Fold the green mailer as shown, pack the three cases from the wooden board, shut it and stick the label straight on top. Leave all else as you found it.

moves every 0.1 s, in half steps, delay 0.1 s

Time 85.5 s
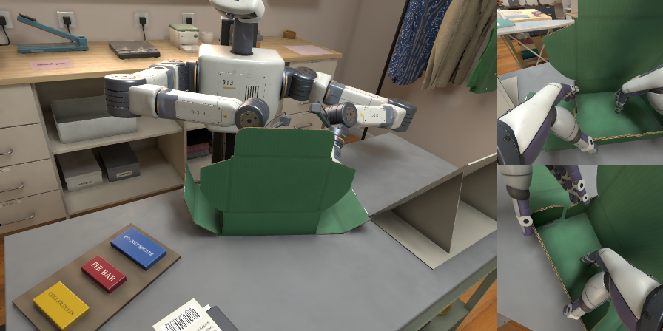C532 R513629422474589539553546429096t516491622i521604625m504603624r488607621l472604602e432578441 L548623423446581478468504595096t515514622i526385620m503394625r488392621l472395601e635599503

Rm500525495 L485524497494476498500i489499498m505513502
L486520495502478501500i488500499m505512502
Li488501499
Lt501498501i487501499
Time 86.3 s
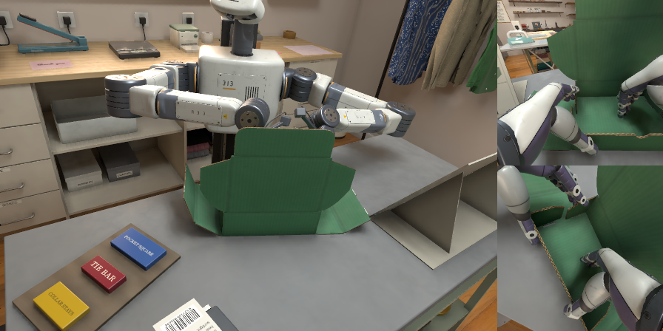C532 R513628422474589539553547429096t515491623i521604625m504603625r488607621l472604602e432578440 L546625422452580465458514590096t515513622i526386621m503395625r488392621l472395601e632601499

Li484504499m506509501
Li484504499
Rt500501500 Li483505499m507508501
Li482505499m507507501
Rt500501500 Li482505499
Li481506499m507506501
Li481506499
Rt500501500 Li480506499m508506501
Li480506499m508505501
Li479506498
Rt500501500 Li479505498
Li479505498m509504501
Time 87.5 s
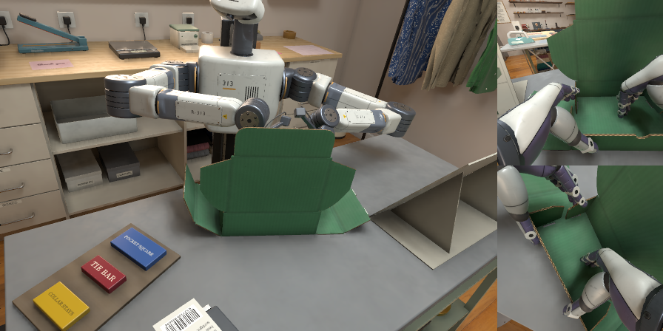C532 R513628422474589539553546429096t516491623i521604625m504604625r488607621l472604602e432578440 L546625423452581465458514590096t515513623i525389622m503394625r488392621l472395601e632601499

Li479505498
Li479505498
Rm500524495 Li479504498m509503501
Li479504498m509503500
Lt502498501i479504498
Li479504498m510503500
Li479504498
Li479504497m510503500
Li479504497
Li479503497m510502500
Li479503497
Lt501497500i479503497
L502516494i479503497m511503501
Li478503497
Li478503497
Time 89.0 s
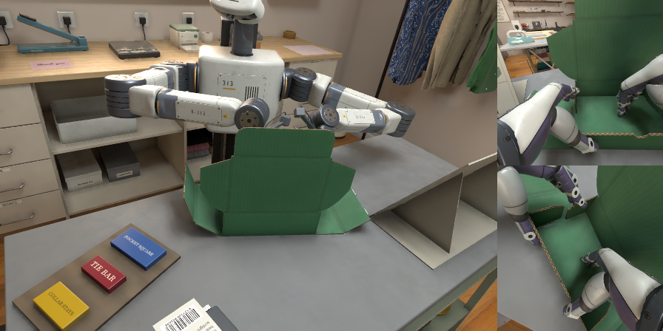C532 R513628422474589539553546429096t516491622i521604625m504604625r488607621l472604602e432578440 L546625423452581465458513590096t516512622i525389622m503393625r488392621l472395601e632601499

Li478503497m511503501
Lt500498501i478503497
Li478503497
Rt499501500 Li478503497
Li478503497
Li478503497m512502501
Li478503497
Lt500497500i478503497
Li478503497
Lt499497501i478503497
Lt499498501i478503497
Li478503497
Li478503497
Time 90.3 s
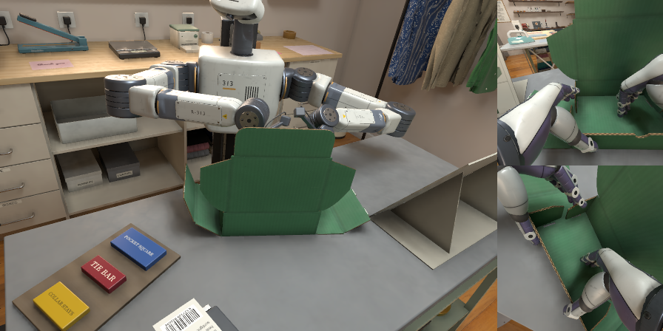C532 R513628422474589539553546429096t516491622i521604625m504604625r488607621l472604602e432578440 L546625423452581466458513590096t515511623i525389622m504392625r488392621l472395601e632601499

Li478503497
Li478503497
Li478503497
Li478503497
Li478502497
Li478502497
hold
Lm513503500
Li478502497
Li478502497
Lt500498500i478502497
Li478502497
Li478502497
Rt498501500m500523495 Li478502497
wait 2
Rm500523496
hold
Lm513503501
Rt499501500 Lt501498501
Li478503497
Li478503497
Li478502497
Li478502497
Li478502497
R497518498 Lt500498500
R497502498t500503503i500498501m500513499r500497500l500498501
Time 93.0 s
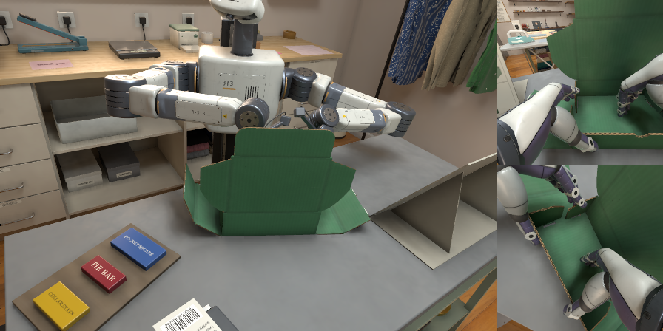C532 R513628422474589538553546429096t515492622i521604625m504604625r488607621l472604602e432578441 L546625423452581466458513590096t516511623i525389622m504392625r488392621l472395601e632601499

R493476500507496505500t500508503i500488501m500492501r500488500l500491505
R489448505497490500500t500506502m500488500r500488500l500490505
R482418512490486497500t500499500i500489500m500484500r500488500l500489504e473452513 Li478503497
R475408514483482496500i500491499m500490499r500488500l500489502 Li478503497m513504500
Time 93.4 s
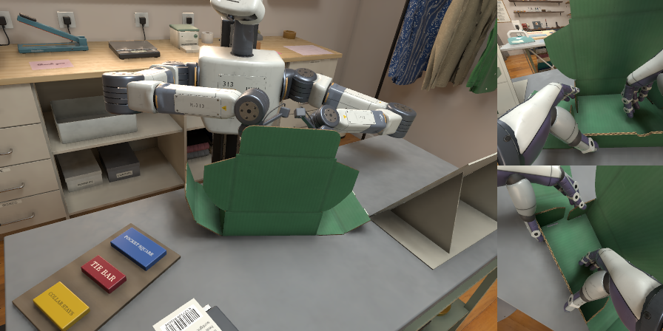C532 R510619423472589535557545431082t515497625i521592626m504596626r488594621l473593608e429573442 L546625422452581465457513589096t516511622i525388622m504392625r488392621l472395601e632601499

R466414510479480495500t500495499i500490499m500489499r500488500l500492501 Lm512504500
R460432504477478494500i500490499m500488500r500489500l500494500 Li478504497
R452450495477474494500i500495500m500488500r500495500l500497500 Lt498498501i478504498
R447466489476472495500t500511502i500495500m500499500r500497500 Li478504498
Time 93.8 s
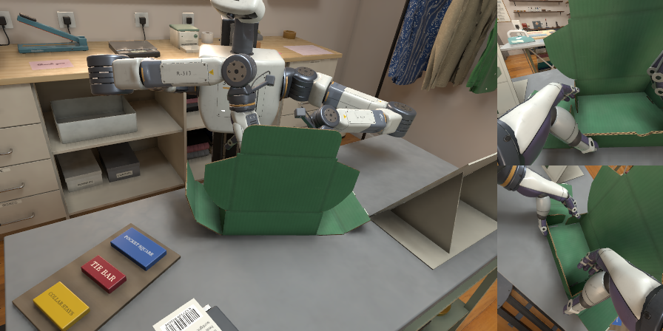C532 R503604424472594517568532434074t515492624i521580625m504583625r488581621l473583609e419567446 L546625422452581465457513589096t516512622i525388621m504392625r488392621l472395601e632601499

R442476485473472496500t500502500i500499500m500499500 Lt498497501i478504498
R440482484473472496500t500512500m500498500e426506531 Li478504498
R438486483475470497500e424512534 Li478505498
R438486483475470497500t500509499e424516537 Li478505498m512505501
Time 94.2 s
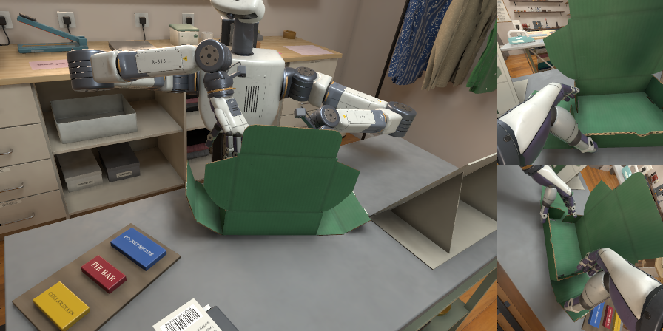C532 R492600421473596496580520443064t515501625i521579625m504581625r488580621l473582609e409567450 L546625422452581465457513589096t515512623i525388621m504392625r488392621l472395601e632601499

R438488483473470496500t500510499 Li478505498
R440490481475472494500t500506500i500496500m500498500 Li478505498
R441494480476472493500t501521498i500489499m500494499 Li478505498
R445498478474472491500t500502500i500500501m500500501 Li478505498m511505501
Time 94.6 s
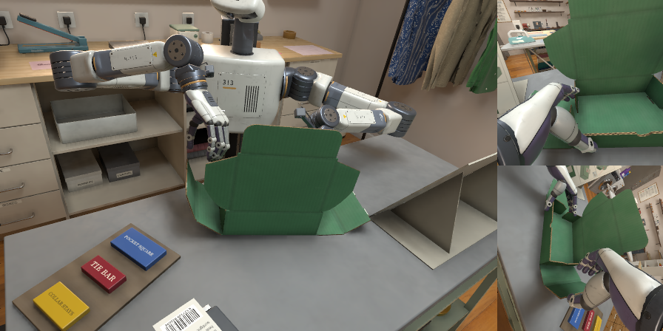C532 R479597417481594471591507460047t515514624i521575625m504578625r488580621l473582609e391573460 L546625422452581465457513589096t515512623i525388622m504392625r488392621l472395601e632601499

R449504476475472490500t500501500m500502500 Li478505498
R450510474475472490500t499494501i500507501 Lt500497501
R451514472477472488500
R452518471475472487500t500499500 Li479505498
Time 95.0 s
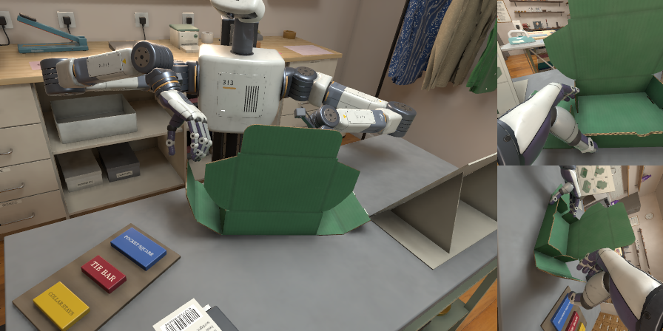C532 R469598412495588453597494479049t515515624i521579626m504580625r488580621l473582609e378582471 L546625422452581465457513589096t515512623i525388622m504392625r488392621l472395601e632601499

R453520469476472485500 Li479505498m511505500
R454522467476472485500 Li479505498
R459526471478474486500 Li479505498
R465534473479476488500 Li479505498
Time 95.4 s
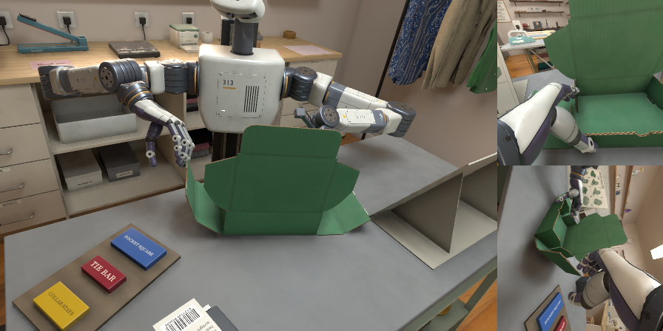C532 R462601406511580441599484497050t515514624i521579626m504580625r488580621l473582609e372588479 L546625422452581465457513589096t515512623i525388622m504392625r488392621l472395601e632601499

R478546479484482491500 Li479505498
R488556482489488492500 Li479505498
R501566488492492494500 Li479505498
R506570492495494494500e496516509 Lt501497501i479505498
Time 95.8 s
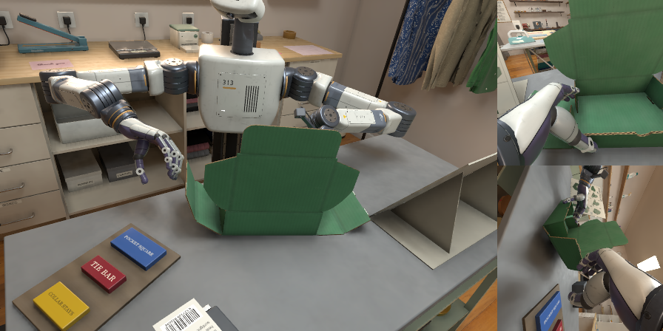C532 R458611402524572435597477510050t515514624i521579626m504580625r488580621l473582609e368594486 L546625422452581465457513589096t515512623i525388622m504392625r488392621l472395601e632601499

R508556496 Li479505498m510505501
R503528495 Li479505498
Li479505498
R501502498500500500500 Li479505498
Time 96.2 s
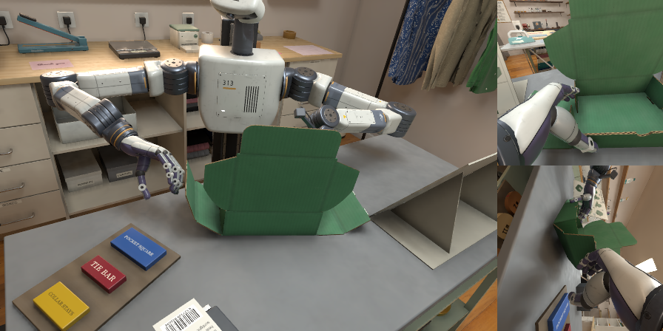C532 R459618402526571434596476512050t515514624i521579626m504580625r488580621l473582609e368595487 L546625422452581465457513589096t515512623i525388622m504392625r488392621l472395601e632601499

Li479505498
Li479505498
Li479505498
Li479505498
R502502497 Li479505498
R502504497 Li479505498
Li479505498
Li479505498
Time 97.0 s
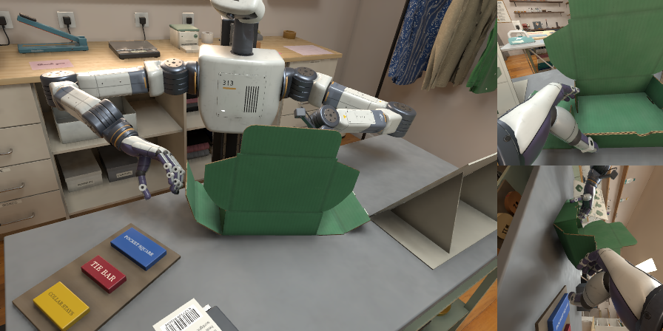C532 R460618402526571434596476512050t515514624i521579626m504580625r488580621l473582609e368595487 L546625422452581465457514589096t515512623i525388622m504392625r488392621l472395601e632601499

Li479505498
Lt500497500i479505498
R505500496 Li479505498
R522494496 Li479505498
R538488498 Lt500497501i479505498
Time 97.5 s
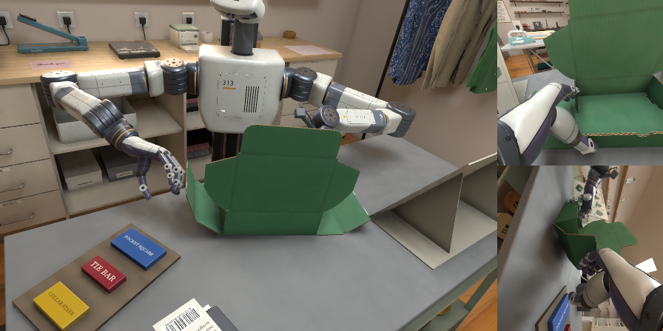C532 R460618402526571434596476512050t515514624i521579626m504580625r488580621l473582609e368596486 L546625422452581465457514589096t515512622i525388622m504392625r488392621l472395601e632601499

R547484499500498500500 Li479505498m509506501
R548484498 Li479505498
R547486497 Li479505498
R548488498 Li479505498
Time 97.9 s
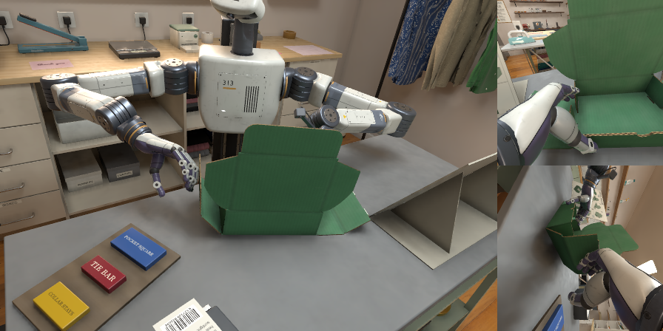C532 R470614402527571434596476513050t515514624i521579626m504580625r488580621l473582609e372595479 L546625422452581465457514589096t515512622i524388622m504392625r488392621l472395601e632601499

R549488501 Li479505498
R548492502500498500500m500500501e523490467 Li479505498
R549494503m500500501e522490469 Li479505498
R549500503e521492471 Li479505498
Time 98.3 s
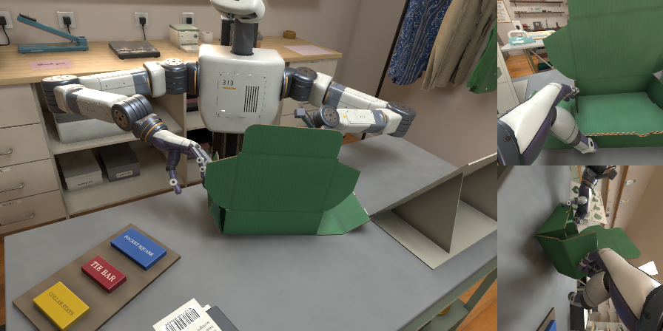C532 R480612402527571435596476514049t515514624i521578626m504580626r488580621l473582609e376594473 L546625422452581465457514589096t515512622i524388622m504392625r488392621l472395601e632601499

R551504504 Li479505498
R549508503 Li479505498
R549512503m500500499 Li479505498
R546516504i500504499 Li479505498
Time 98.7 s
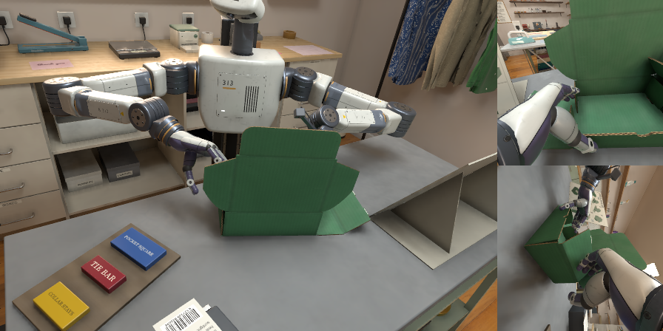C532 R489613404527570434596476514047t515514624i520573625m504579626r488580621l473582609e381593467 L546625422453581465457514589096t515512622i525389622m504393625r488392621l472395601e632601499

R547524507i501509500 Li479505498m509506502
R544530504i501509500 Li479505498
R532540503i501507501 Li479504498
R520544500i501506501 Lt501497501i479504498
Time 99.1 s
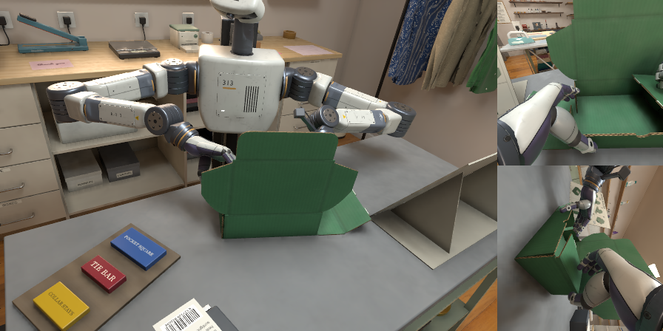C532 R497617405528570434596475514050t515514624i520581625m504579625r488580621l473582609e386596462 L546625422453581465458514589096t515512622i525389622m504393625r488392621l472395601e632601499

R510532500 Li479504498
Ri501501500 Li479504498
Ri501498500 Li479504497
Ri501497500 Lt502497501i479503497
Ri502496500 Li479503497
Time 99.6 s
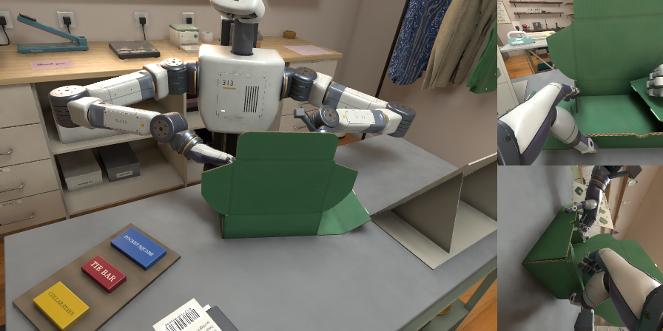C532 R498621405528570434596475514052t515514624i521584625m504579625r488580621l473582609e386598462 L546625422453581465458514589096t515512622i525389622m504393625r488392621l472395601e632601499

Ri502495500 Li479503497m510506501
Ri501495500 Li479503497
Ri501494500 Li479503497
Li478503497
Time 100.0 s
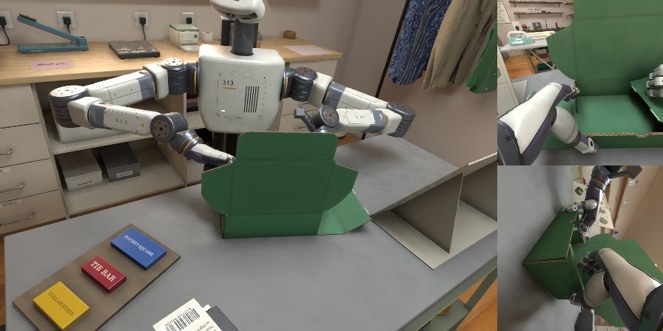C532 R498621405528570435596475514052t515514624i522583625m504579625r488580621l473582609e386598462 L546625422453581465458514590096t515513622i525389622m504393625r488392621l472395601e632601499

Ri500494500 Li478503497
Ri500494500 Li478502497
Ri500493500
Li478502497
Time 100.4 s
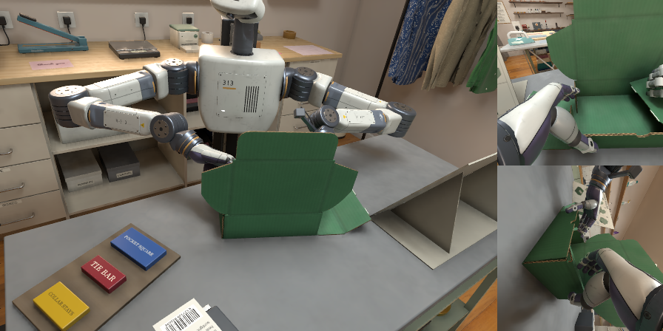C532 R498621405528570435596475514050t515514624i522580626m504579625r488580621l473582609e386598462 L546625422453581465458514590096t515512622i525389622m504393625r488392621l472395601e632601499

Li478502497
Li478502497
Ri499495499 Lt501497501i478502497
Li478502497
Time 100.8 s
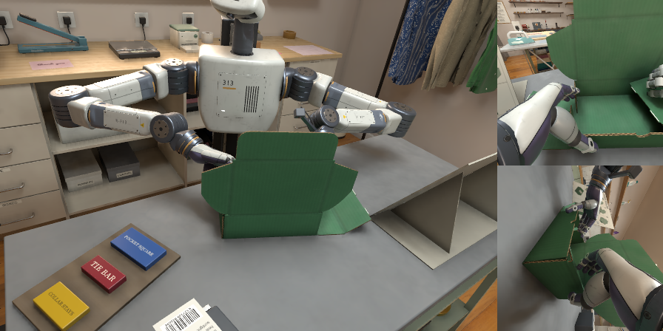C532 R498621405528570435596475514049t515514624i521578625m504579625r488580621l473582609e386598462 L546625422452581465458514590096t515512622i525389622m504392625r488392621l472395601e632601499

Li478502497
Li478502497
R501504496t500505500i500498500m500496500r500495500l500494500 Li478501497
R495514494498500506500t500502500m500498500r500493500l500493500
R490528493495500511500t500507499i500496500m500499500r500494500
R489528492495500511500l500498500 Lm510506502
R493520493497500508500t500506500i500494500m500499500r500498500l500498500
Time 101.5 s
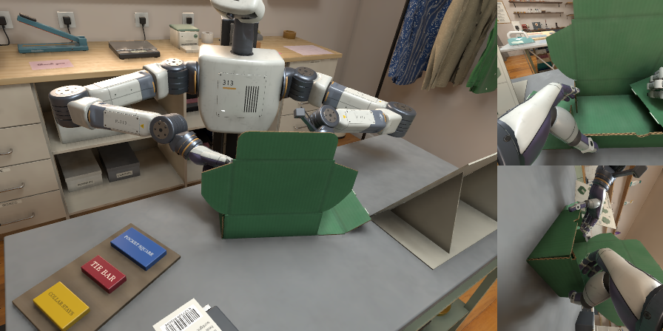C532 R497624405525570433597480515043t515519624i520578625m504577625r488574622l473576609e386598462 L546625422452581465458514590096t516512623i525389622m504392625r488392621l472395601e632601499

R494512491498500506500t500504500r500498500l500498500 Lt500497501
R496512492498500506500t500503500i500494500m500498500r500497500l500497500 Lm510507502
R496510492t500503499i500494499m500497500r500497500l500497500
R497508493499500504500t500503499i500494499m500497500r500497500l500497500
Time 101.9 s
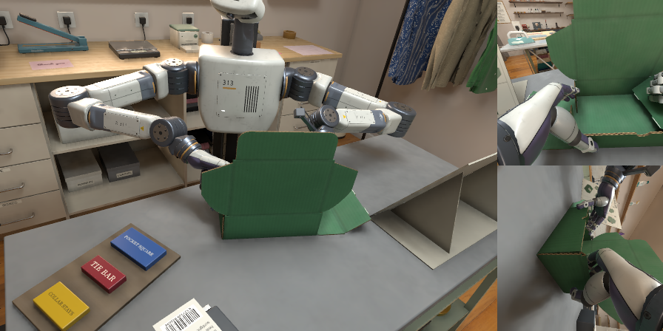C532 R495626404523570432597483515037t515524624i520576625m504576625r488572622l473574609e386598462 L546625422453581465458514590096t516512623i525389622m504392625r488392621l472395601e632601499

R496510492499500504500t500504499i500493499m500497500
R495512494t500505500m500497500r500498500l500498500
R493516495t500505500i500493500
R493516495t500506499i500492499m500497499r500498500l500498500 Li478502496
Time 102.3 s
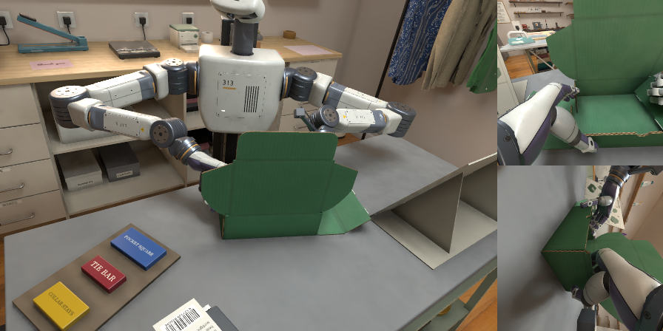C532 R495627403521570432598486515030t515528623i520573625m504573625r488569621l472571609e386598462 L546625422453581465458514589096t516512623i525389622m504392625r488392621l472395601e632601499

R495516494t501506499i500490499m500497500r500498500l500498500 Lt499497500i478502496
Rt501506498i501488498m500496499r500498500l500498500 Li478502496
R495512494500502503500t501505499 Li478502496
Rt500505499i501488498 Lm510508502
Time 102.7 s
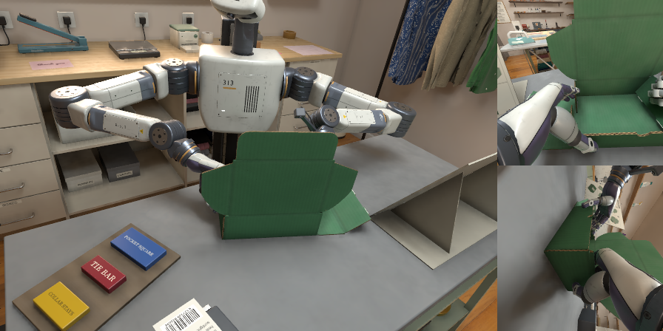C532 R495628403522569431598485516021t516536621i520573625m504570625r488567622l472568609e386599463 L546625422452581465458514590096t515511622i525389622m504392625r488392621l472395601e632601499

Rt500504499i500488498r500498499
Rt500504499m500496500
Rt500504498i500487497m500496499
Rt501505498i500486497
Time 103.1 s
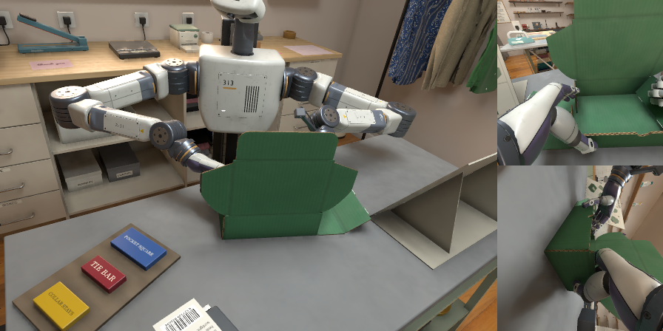C532 R495628403521569431598485515017t516538621i520572625m504570625r488566621l472568609e386599463 L546625422452581465458514590096t515511622i525389622m504392625r488392621l472395601e632601499

R495512494t501506498m500496499 Li478502496m510508501
Rt501507498i500486497m500496499 Li478502496
Rt501508497i500486497r500498500 Li478502496
R493512495t501509497i500485497m500495499
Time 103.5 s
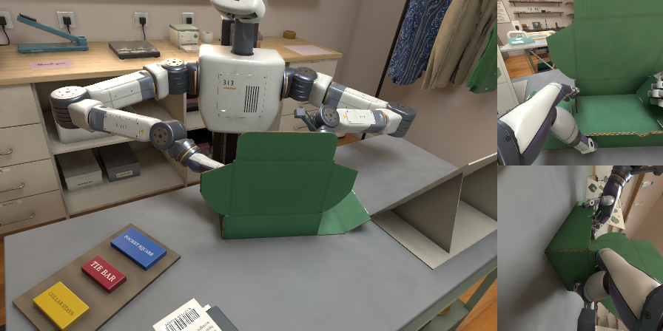C532 R495628403521569431598485515016t516539621i520571625m504569625r488566621l472568609e386599463 L546625422452581465458514590096t515511622i525389622m504392625r488392621l472395601e632601499

R495514494t502512495i500482496m500492498l500497500 Lm509509502
Rt502513495i500481496r500497499
R495514494t502514494i500481495m501492498r500496499l500497500
Rt503515494
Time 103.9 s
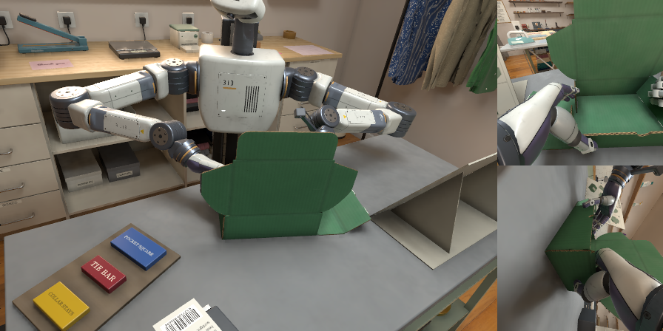C532 R495628403521569431598485516014t516540621i520570625m503568625r487566621l472566609e386599463 L546625422452581465458514590096t515511622i525389622m504392625r488392621l472395601e632601499

Rt503516493i500481495m501492498
R495514494t503517493
Rt504517492i500481494m500492497r501496499
R495516494t504518492i500480494m500492497 Lm510510502
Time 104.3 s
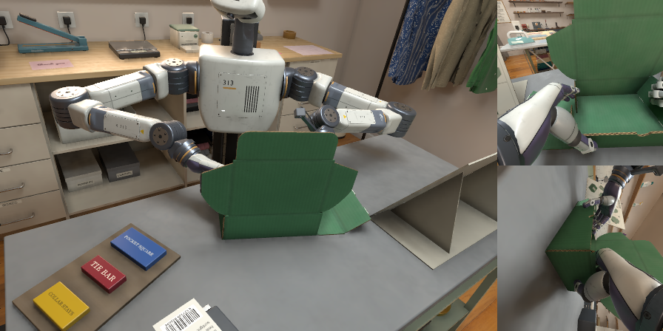C532 R495628403521569431598486516012t515540621i520568626m504567625r487565621l472565609e386599463 L546625422452581465458514590096t515511622i525389622m504392625r488392621l472395601e632601499

Rt504519491m500491497
hold
Rt505520490i500479493r500495499
Lm509510502
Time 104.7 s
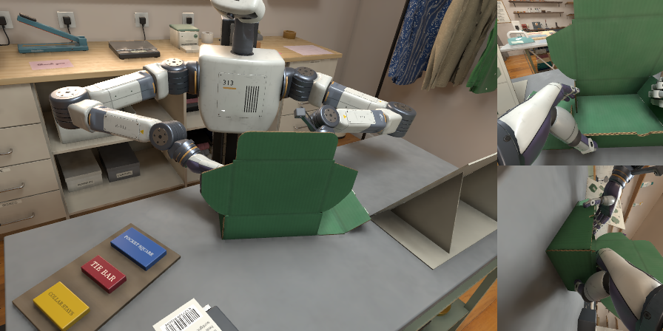C532 R494628403521569431598486516011t515541620i520568625m504567625r488565621l472565609e386599463 L546625422452581465458514590096t515511622i525389622m504392625r488392621l472395601e632601499

hold
hold
hold
R495520494
R495526494 Lm509511502
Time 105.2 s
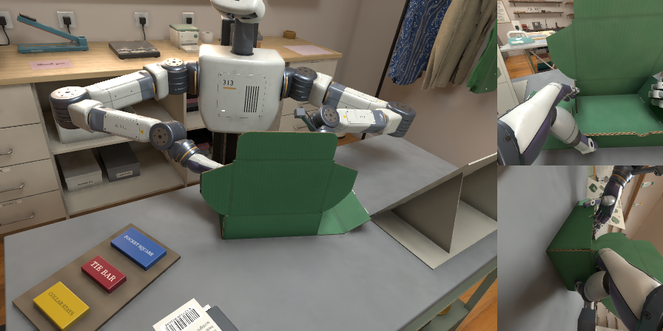C532 R494629403521569430598486516011t515541620i521568625m504567625r487565621l472565609e386599463 L546625422452581465458514590096t515511622i525389622m504392625r488392621l472395601e632601499

R495530494
R495534494t504520490
R495536494l501498500
R496540495t505521490i499478493m501489497
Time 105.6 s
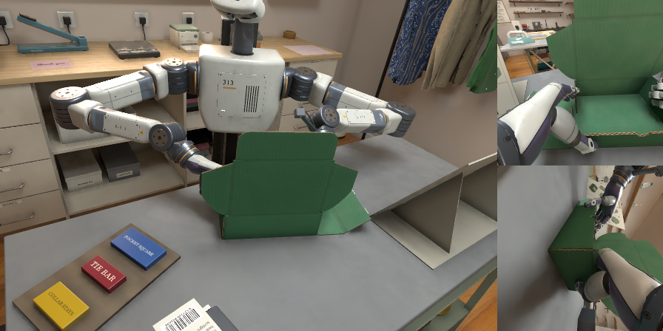C532 R494629403522568430598485516008t514543619i521566625m504566624r487566622l472565609e385600463 L546625422452581465458514590096t515511622i525389622m504392625r488392621l472395601e632601499

R496544495
R496546492
R496550492 Lm509512502
R496552492 Li478502497
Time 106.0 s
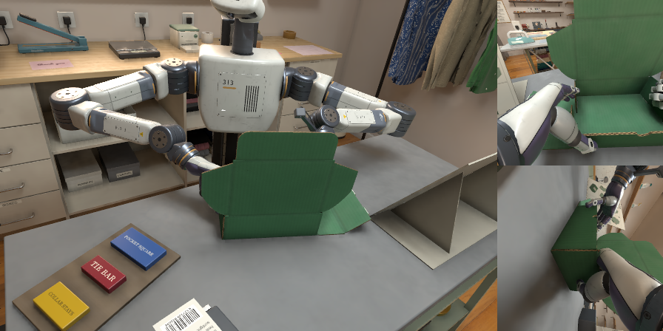C532 R494630403522567429598485516005t510543619i519563625m504564625r487565622l471566610e385601463 L546625422452581465458514590096t515511622i525389622m504392625r488392621l472395601e632601499

R494556491e503510500 Li478502497
R494560491 Li478502497
R494564491 Li478502497
R493566490 Li478502497m509513502
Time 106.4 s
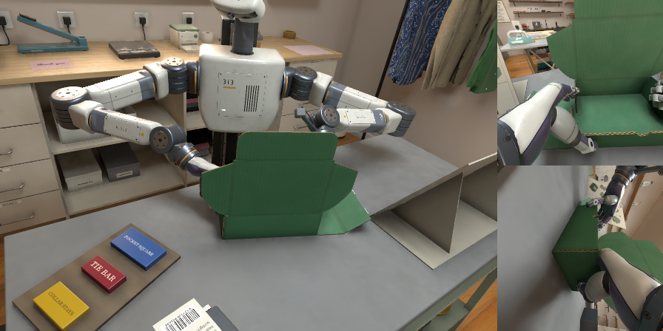C532 R494631404521569431598485515003t509543619i519559624m504562624r487564621l472566610e386600463 L546625422452581465458514590096t515511622i525389622m504391625r488392621l472395601e632601499

R493566490 Li478502497
Li478502497
Li478502497
Li478502497m509514502
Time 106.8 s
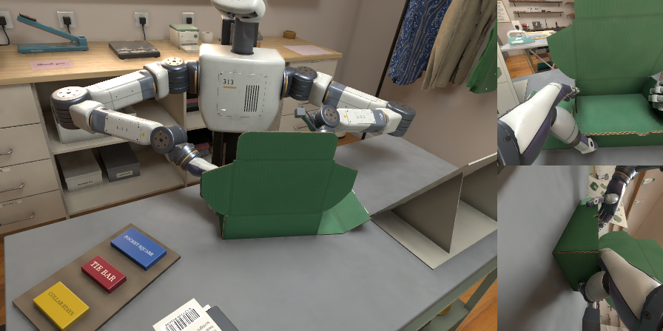C532 R494632404520570432598485514003t508542619i520559624m504561624r487564621l472566610e386600463 L546625423452581465458514590096t515511622i525389622m504392625r488392621l472395601e632601499

Li478502497
Li478502497
Li478502497
Li478502497
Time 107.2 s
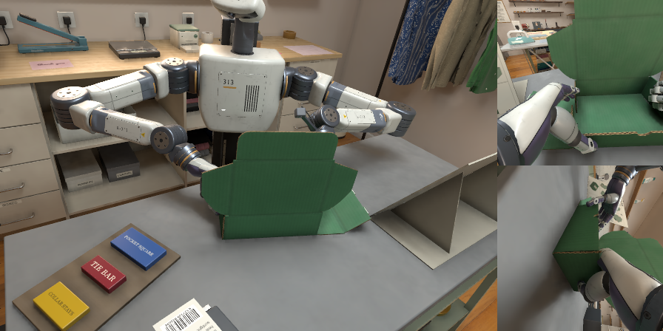C532 R494632404520571432598485514003t508542619i520559624m504561624r487564621l472566610e386600463 L546625423452581465458514590096t515511622i525389622m504392625r488392621l472395601e632601499

Li478502497m509515502
Li478502497m509515501
Li478502497
Rt510520492i500487495m500495498 Li478502497
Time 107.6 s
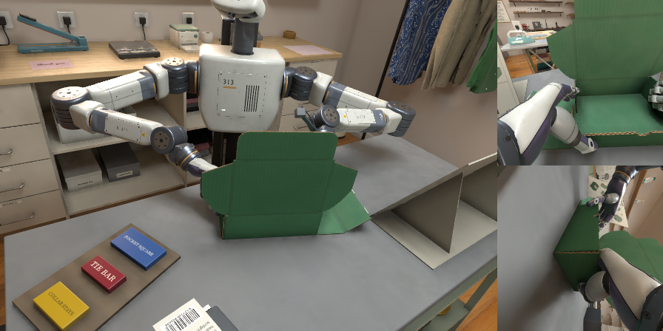C532 R494632404520571432598485514003t508542619i520559624m504561624r487564621l472566610e386600462 L546625423452581465458514590096t515511622i525389622m504392625r488392621l472395601e632601499

R493552490t504509497i500494498m500498499r500498500l500499500 Li478502497
R493542490t500499500i500501500m500501500r500501500l500501500 Li478502497
R494532491t500498500i500503500m500503500r500503500l500503500 Li478502497
R494522491t501497500i500503500m500503500r500504500l500504500 Li478502497m509515502
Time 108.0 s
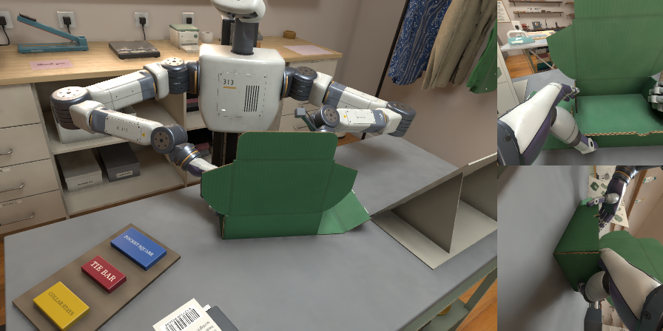C532 R494632404520572433598486514006t507540620i519560624m504562624r487564621l472567610e386600462 L546625422452581465458514590096t515511622i525389622m504392625r488392621l472395601e632601499

R496510492 Li478502497
R497500493m501500500r500499500 Li478501496m509515501
R499492494m500499500r500499500 Lt500498501i478501496m509515501
R501484496 Li478501496
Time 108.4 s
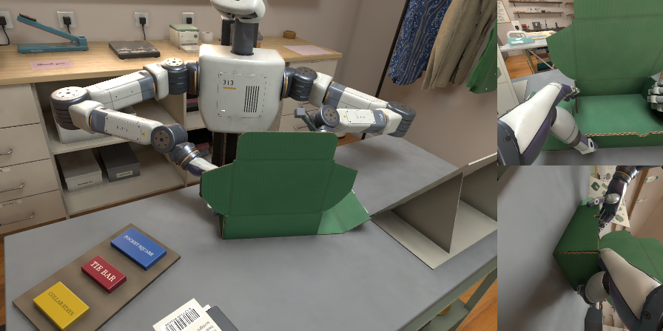C532 R494632404519572433598487514011t508538620i519563624m505565624r487567621l472570610e386599462 L546625422452581465458514590096t515511622i525390622m504393625r488392621l472395601e632601499

R502484497 Li478500496
Rm500498500 Li478500495
Li478499495
Rt503496502i502503501m500501501r500498500l501497500 Lt501497501i478499495
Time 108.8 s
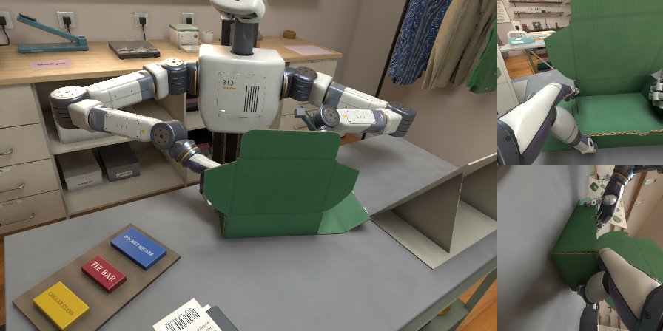C532 R494629404520570431598486515011t508538620i519563624m504565625r487567622l472570610e386599462 L546625422452581465458514589096t515512622i524390623m504393625r488392621l472395601e632601499

Rt507494505m500502501r500495500l501494500 Li478499495
Rt507495504 Li478499495m509513501
Rt505498503r501500500l500494500 Li478498495
Rt502503501l500500499 Lt501497501i478498495
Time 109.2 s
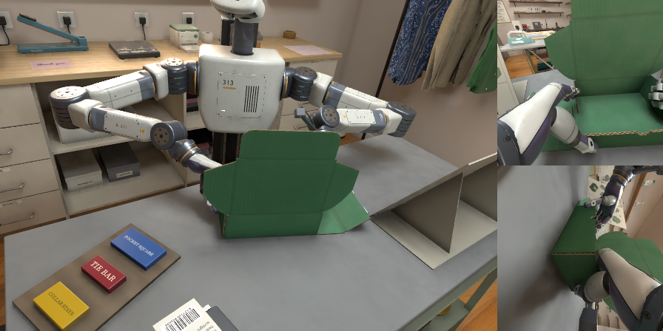C532 R494629404520570431598486515018t513533624i521566625m504566626r487565622l472566610e386599463 L546625422452581465458514589096t515512622i524390623m504393625r488392621l472395601e632601499

Rt500504500r500501499 Li478498495
Rt500506500 Li478498495
Rt500505500 Li478497495m509513502
Rt500505500 Li478497495
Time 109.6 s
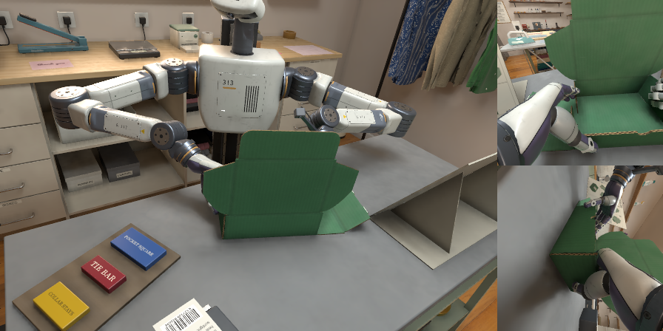C532 R494629404520570431598486515016t515536625i521567625m504567626r487567622l472566609e386599463 L546625422452581465458514589096t515512622i524390622m504393625r488392621l472395601e632601499

Rt500502499i500498500m500498499 Li478497494
R500504497t502516493i499490497m500494497r501497499 Li478497494
Rt504529485i499483494m500490496r501496499l500499500 Li478497494
Rt505534481i499481493m500489496r501495499l500498500 Li478497494m509513502
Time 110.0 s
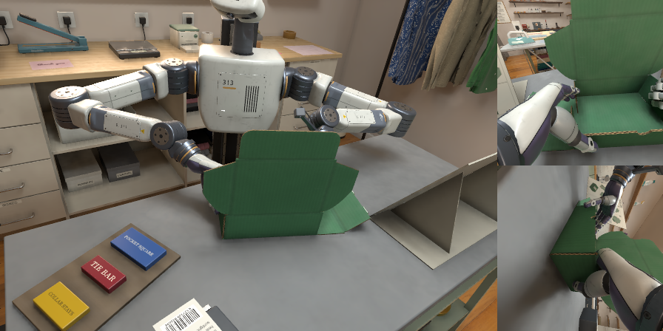C532 R494629404520570431598486515008t515541624i521563625m504565625r488566621l472567609e386599463 L546625422452581465458514589096t515512623i524390622m504393625r488392621l472395601e632601499

Rt505531483i500487496m500492498r500495499l500496500 Li478497494
Rt505530484 Li478497494
Rr500495498l501495499 Li478497494
Rt505530483i499489495 Li478497494
R501504498m500494497 Li478496494
Rl500496500 Li478496494m509512502
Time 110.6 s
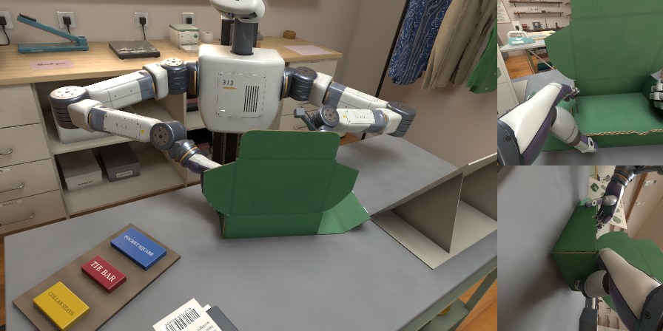C532 R494629404520570431598487515004t515542623i521560624m504562624r488565621l473567609e386599463 L546625422452581465458514590096t515512623i525390622m504393625r488392621l472395601e632601499

Li478496494
Li478496494
R502504497 Li478496494
Ri499489496l500495499 Li478496494
Li478496494
